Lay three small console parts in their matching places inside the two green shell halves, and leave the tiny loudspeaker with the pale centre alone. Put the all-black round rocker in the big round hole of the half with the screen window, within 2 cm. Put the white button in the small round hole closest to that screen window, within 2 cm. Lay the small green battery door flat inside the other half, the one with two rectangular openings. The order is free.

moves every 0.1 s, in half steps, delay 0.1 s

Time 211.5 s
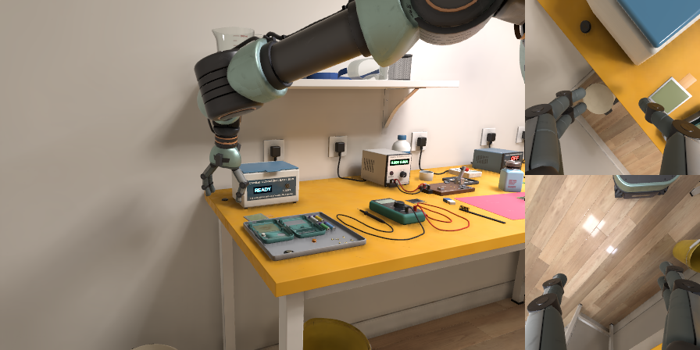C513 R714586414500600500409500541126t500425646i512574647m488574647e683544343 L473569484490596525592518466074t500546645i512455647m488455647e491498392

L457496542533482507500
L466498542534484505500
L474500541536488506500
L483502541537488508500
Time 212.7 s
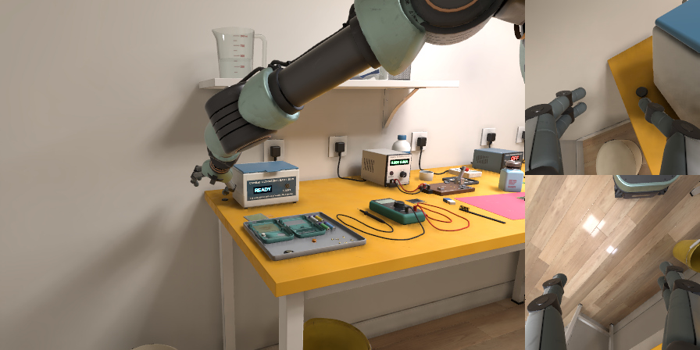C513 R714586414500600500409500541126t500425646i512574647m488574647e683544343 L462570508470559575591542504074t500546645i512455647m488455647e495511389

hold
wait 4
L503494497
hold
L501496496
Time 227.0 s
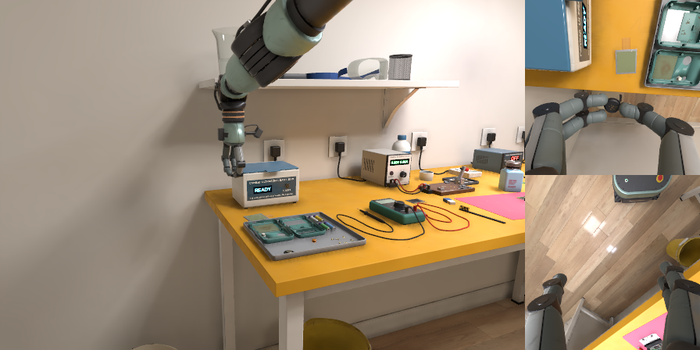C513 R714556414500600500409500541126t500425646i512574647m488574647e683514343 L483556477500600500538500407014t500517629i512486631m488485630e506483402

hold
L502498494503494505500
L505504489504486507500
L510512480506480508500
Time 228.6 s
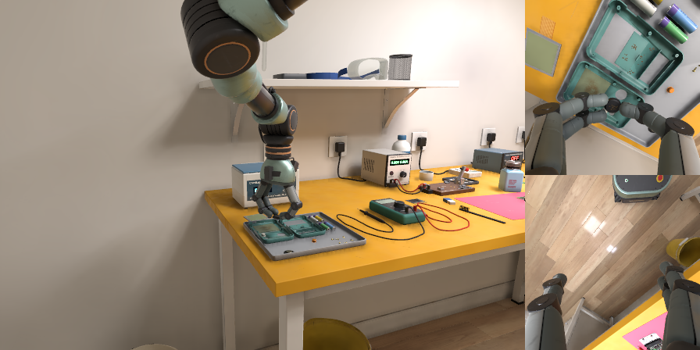C513 R714556414500600500409500541126t500425646i512574647m488574647e683514343 L511574445498600501578502438014t500517630i512486631m488486630e490481376

L504500495498500499500
hold
L501498498
hold
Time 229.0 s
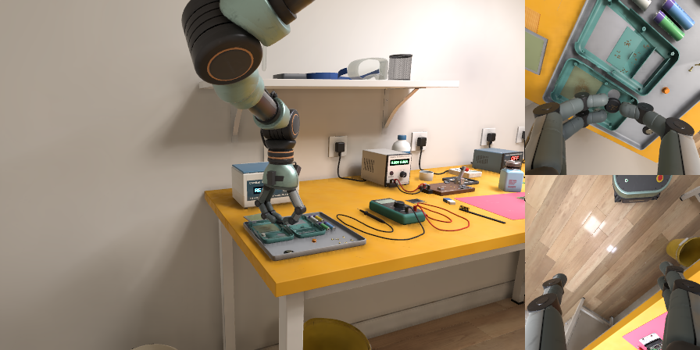C513 R714556414500600500409500541126t500425646i512574647m488574647e683514343 L513576443500600500579500439014t500517630i512486631m488486630e490483375

L501504496
L504510495
L504514495502500501500
L501514496
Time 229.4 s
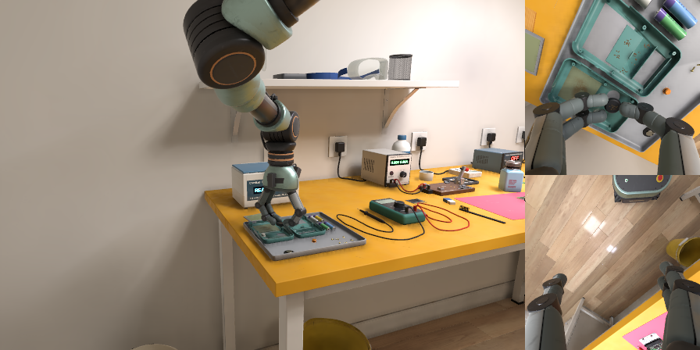C513 R714556414500600500409500541126t500425646i512574647m488574647e683514343 L513578443500600499579500439014t500517630i512486631m488486630e491485374

L501512496
L501510498
L501506498
L501502498
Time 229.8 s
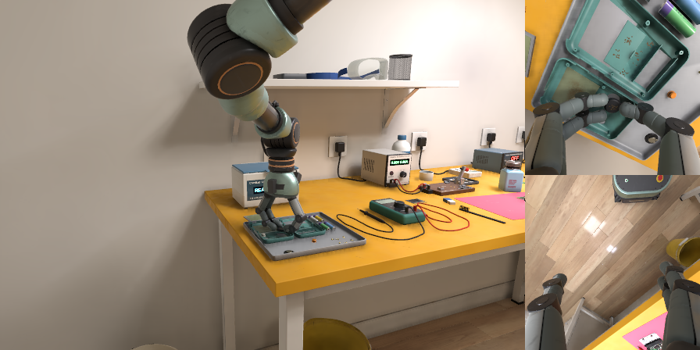C513 R714556414500600500409500541126t500425646i512574647m488574647e683514343 L513581442500600500579500439014t500517630i512486631m488486630e493488373

hold
L501498496
hold
hold
L501496498t500497499m500502500
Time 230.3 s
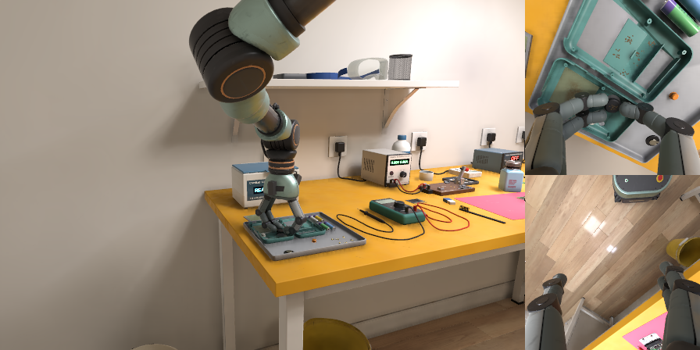C513 R714556414500600500409500541126t500425646i512574647m488574647e683514343 L513582442500600500579500439014t500517630i512486631m488486630e493489373

L501494498t500499500i500501500m500501500
L501488498t500501500i500499500m500499500
L501482498t500503500i500498500m500498500
L501474498i500497500m500497500
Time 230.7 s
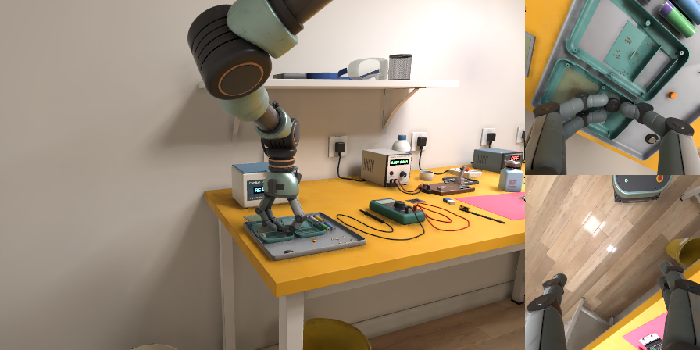C513 R714556414500600500409500541126t500425646i512574647m488574647e683514343 L513580442500600500579500439014t500518630i512486631m488485630e493488373

L501468496t500502500i500496500
L501476498m500498500
Lt500499499
hold
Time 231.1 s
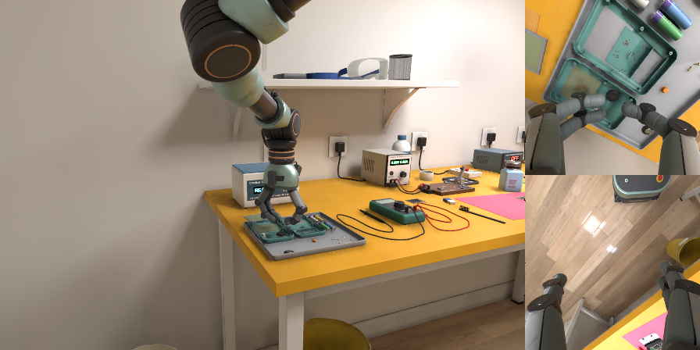C513 R714556414500600500409500541126t500425646i512574647m488574647e683514343 L513576442500600500579500439020t500520630i512482631m488483630e490482375

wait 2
L501496496
L501486496497500497500t500508501i500492500m500492501
L497468497491500495500t500515502i500483503m500483504
L496448499485500494500t500517508i500476514m500476514
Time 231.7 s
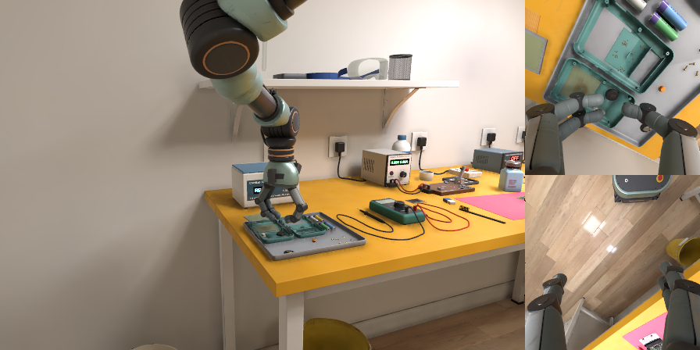C513 R714556414500600500409500541126t500425646i512574647m488574647e683514343 L513574442501600498579498439026t500522630i512479631m488479631e489481375

L498430501480500490500t500524515i500474515m500474515
L500430500480500490500t500527514i500476511m500476511
L502446499486500492500t500530508i500475504m500474504
L503464497491500495500t500525504i500478502m500477502
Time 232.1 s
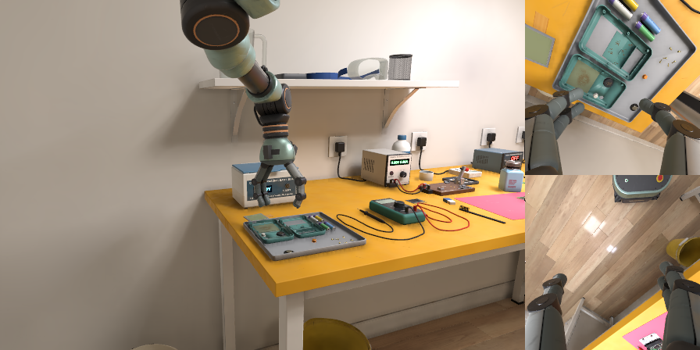C513 R714556414500600500409500541126t500425646i512574647m488574647e683514343 L513561443507599485579485440085t500551645i512449646m488449646e487470382

Lt500516501
L501494496t500511499i500489499m500489499
hold
hold
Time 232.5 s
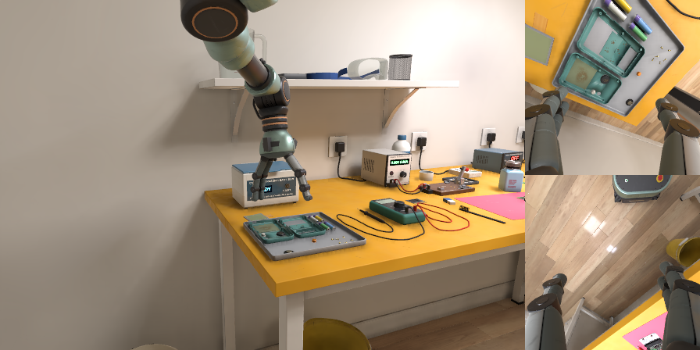C513 R714556414500600500409500541126t500425646i512574647m488574647e683514343 L514558442509598482578482441126t500573646i512428647m488428647e487467384

Lm500499500
hold
hold
hold
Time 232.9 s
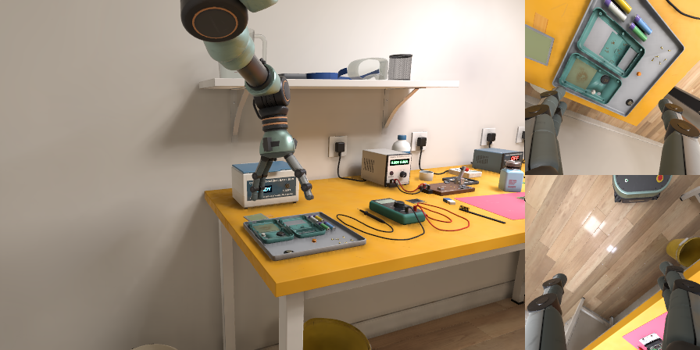C513 R714556414500600500409500541126t500425646i512574647m488574647e683514343 L514558443509598482578482441126t500575645i512426646m488426647e487467384

hold
hold
hold
hold
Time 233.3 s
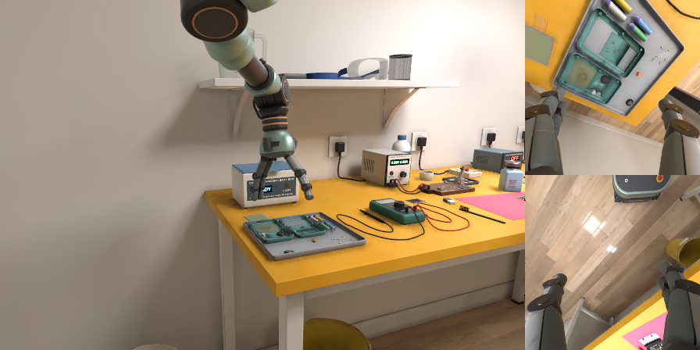C513 R714556414500600500409500541126t500425646i512574647m488574647e683514343 L514558443509598482578482441126t500575645i512426646m488426647e487467384

done
